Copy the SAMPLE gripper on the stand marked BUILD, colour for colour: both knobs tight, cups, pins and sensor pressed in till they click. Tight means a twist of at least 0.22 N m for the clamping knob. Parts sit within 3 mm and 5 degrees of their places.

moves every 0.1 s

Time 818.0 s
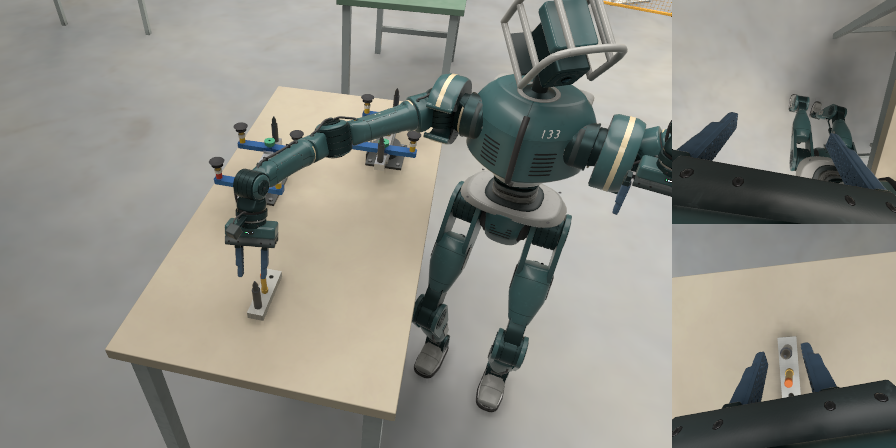C542 R455735464496594466401500511042e502693542 L660684456499600499412500548110e728643485

R500537501
R500538501
R501534500e501512500
R500524500
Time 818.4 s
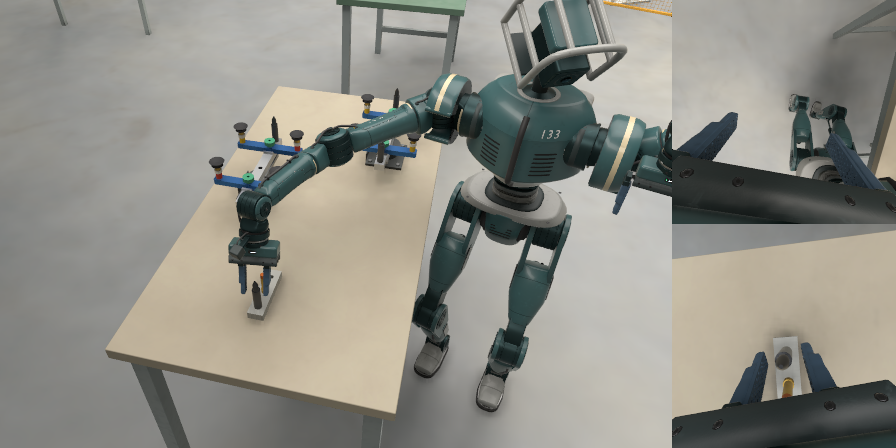C542 R455750464496594466401500511042e502700543 L660684456499600499412500548110e728643485

R500512500
R500504500
hold
hold
R500500500500500500460
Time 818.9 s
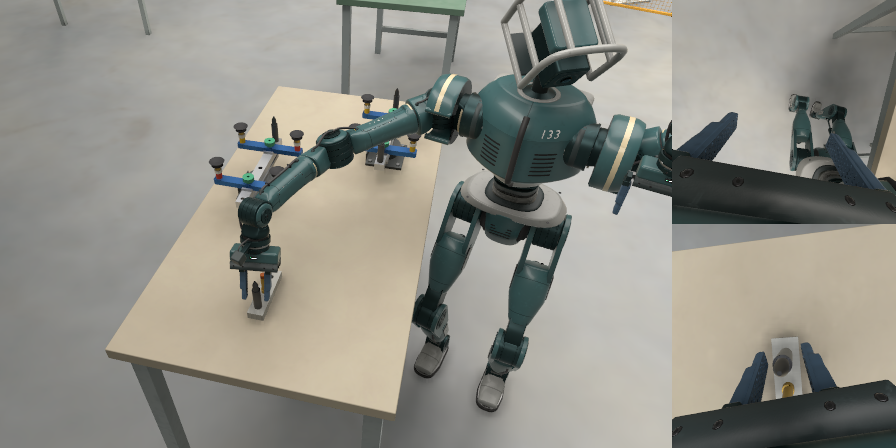C542 R455753464496594466401500511042e502701543 L660684456499600499412500548110e728643485

R500500500500500500460
R500500500500500500460
hold
hold
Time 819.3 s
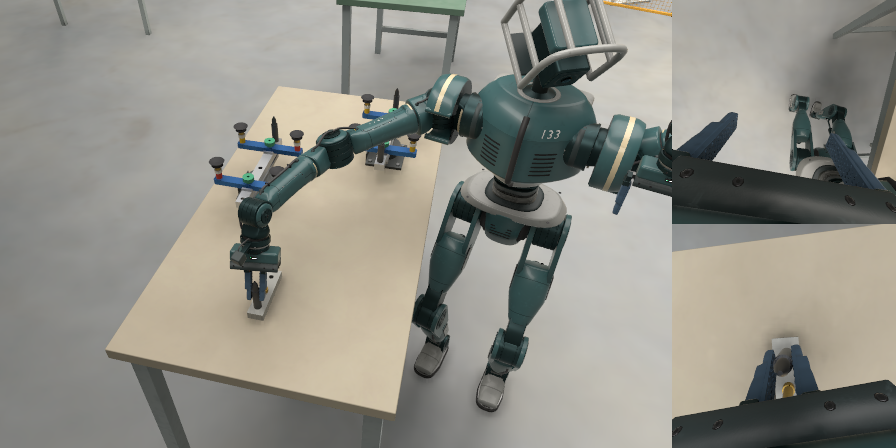C542 R455753464496594466401500511019e502701542 L660684456499600499412500548110e728643485

hold
R500492501
R499476502
R497460507500499500500
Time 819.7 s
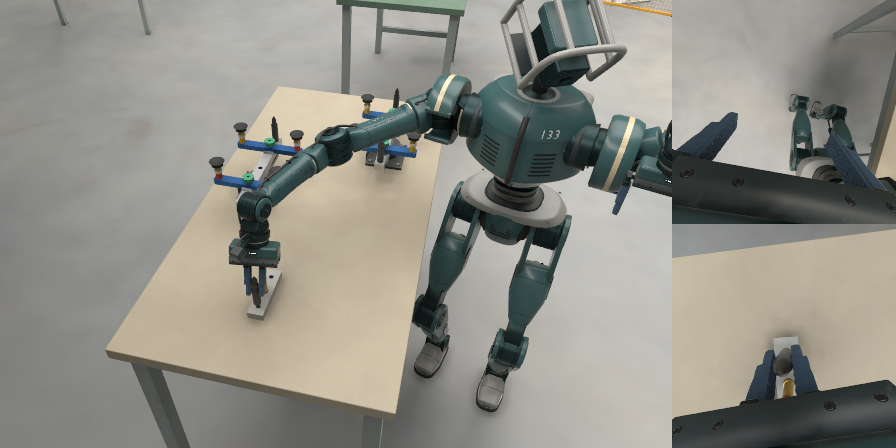C542 R455747464496594466401500510019e502699543 L659684456499600499412500548110e728643485

R496452515500498500500
R495454522500496500500
R494461528500495500500
R492473536500494499500
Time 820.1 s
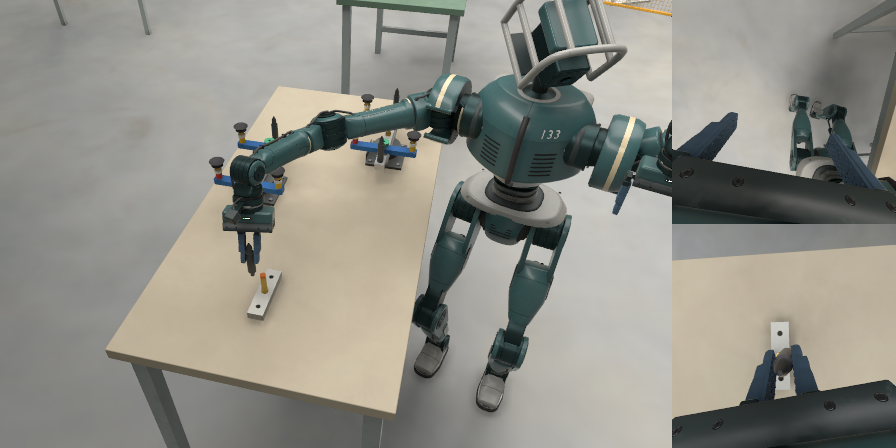C542 R453730475498594465400500504019e499693551 L660684456499600499412500548110e728643485

R490485544500493499500e492495536
R489494549500492500500e492497539
R489497552500491500500e495499541
R489497552500491499500e498498538
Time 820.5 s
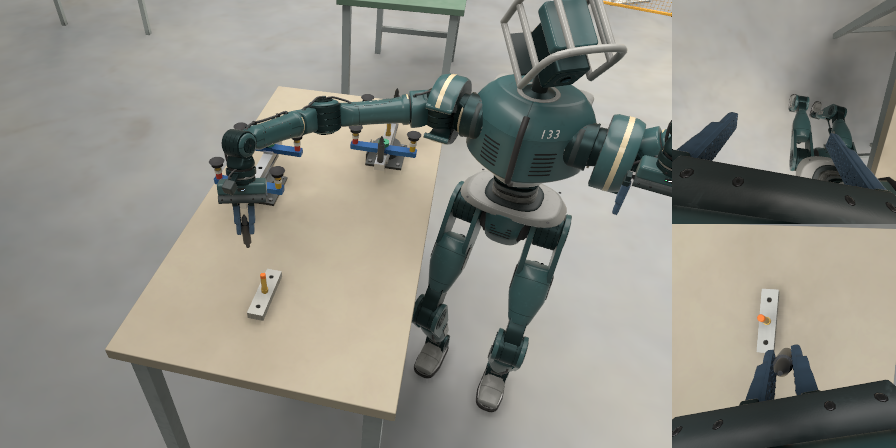C542 R448727496502594465400500492019e496691567 L660684456499600499412500548110e728643485

R489497552500492499500
R489498552501492500500
R488498552501491500500
R488497552500491500500
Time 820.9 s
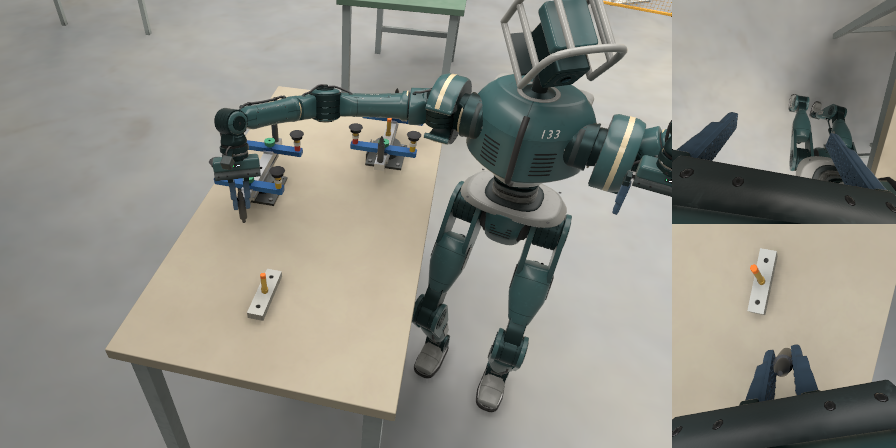C542 R443726518507594466402500480019e496690581 L660684456499600499412500548110e728643485

R489497552500492500500
R489498552500492500500
R489498552500491500500
R488498551501491500500
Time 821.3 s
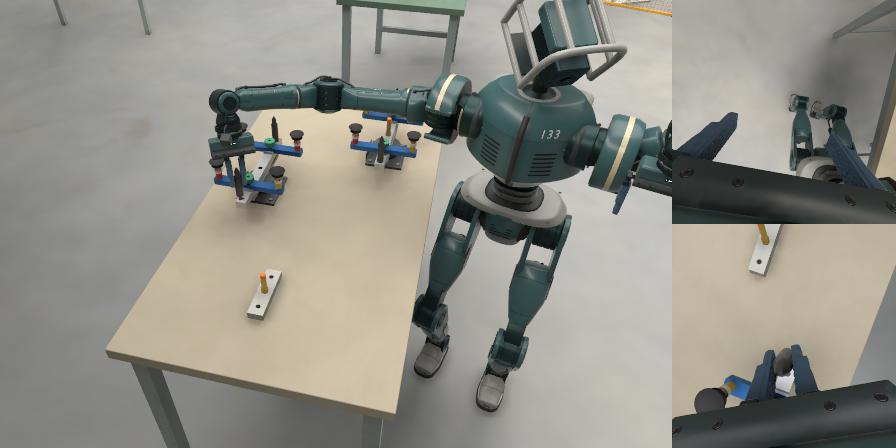C542 R438725540511594467405500467019e497689591 L660684456499600499412500548110e728643485

R489499548501492500500
R491504539500494500500
R494512527500496500500
R497513514
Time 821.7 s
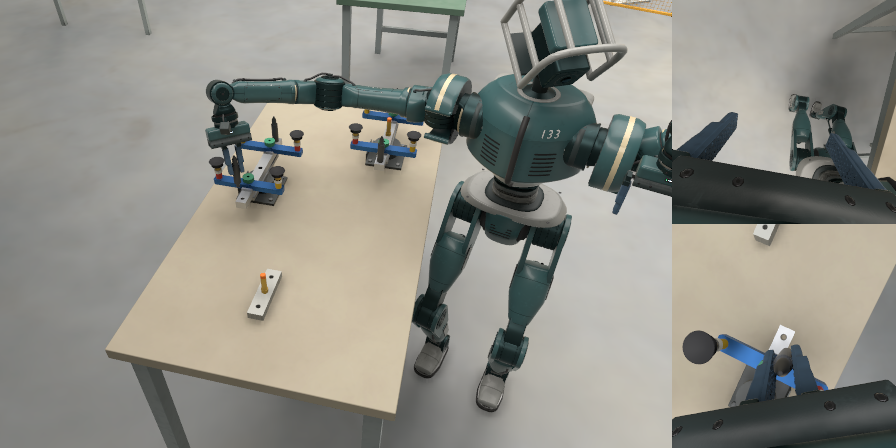C542 R435727554514594468408500460019e498689593 L660684456499600499412500548110e728643485

R499507505501499500500
hold
hold
hold
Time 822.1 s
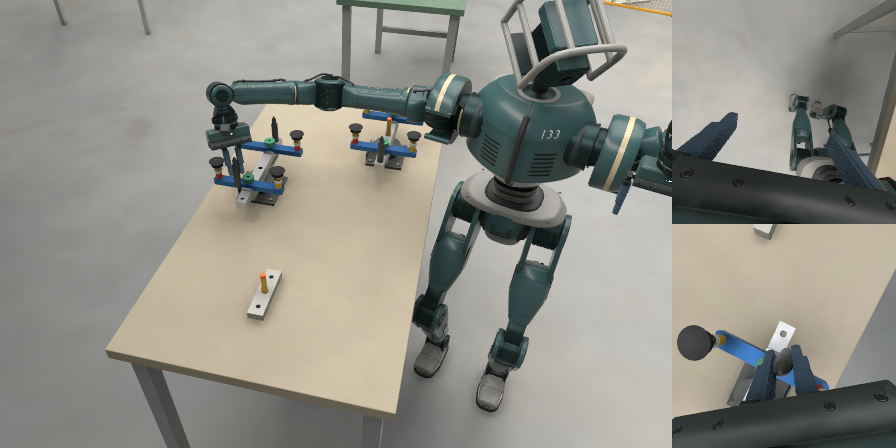C542 R435729555514594469409500460019e498689593 L660684456499600499412500548110e728643485

R505502490499500500500
R509504481
R509506482499500499500
R506506488
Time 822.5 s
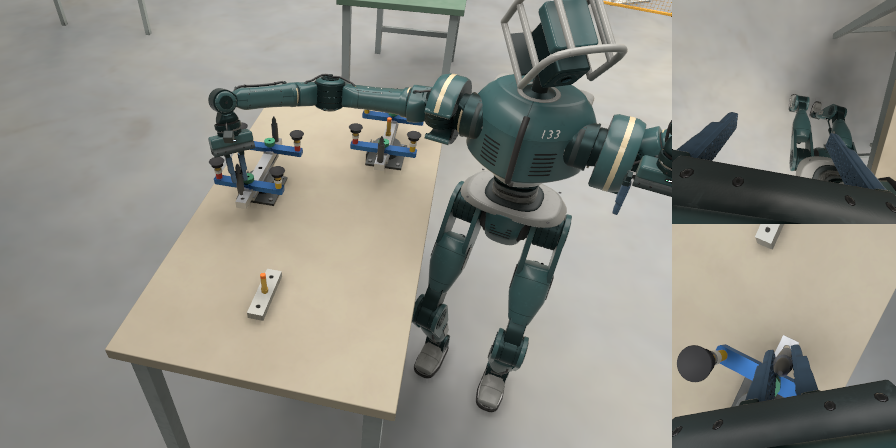C542 R438731549514594468409500459019e499690595 L660684456499600499412500548110e728643485

R503507495
R501507499
R500507500
R500509500
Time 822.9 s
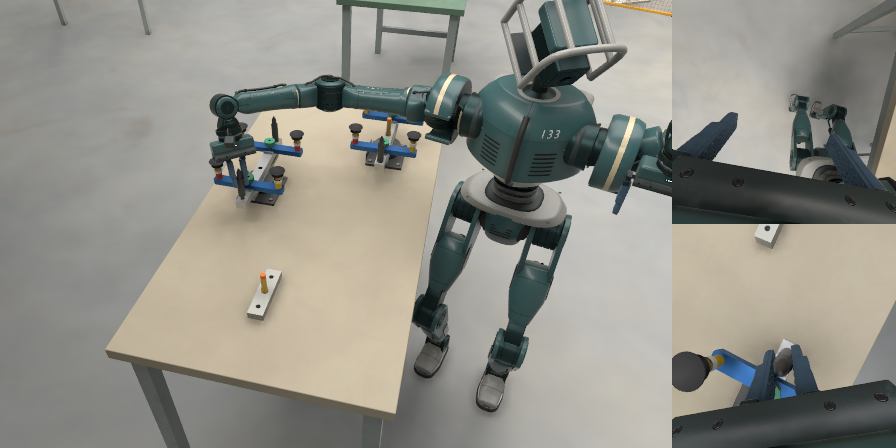C542 R438734548515593467409500460019e499690595 L660684456499600499412500548110e728643485

R500512500
R500515500
R500517500
R500520500
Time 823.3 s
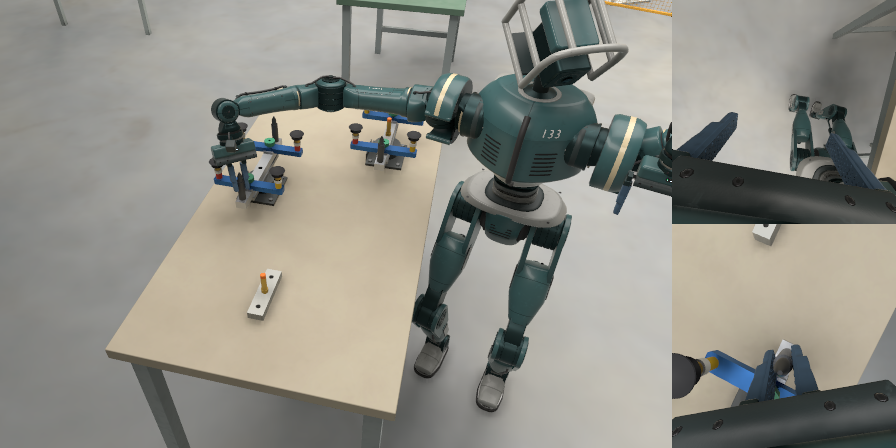C542 R438737548514593466409499460020e499691596 L660684456499600499412500548110e728643485

R500518500
hold
hold
hold
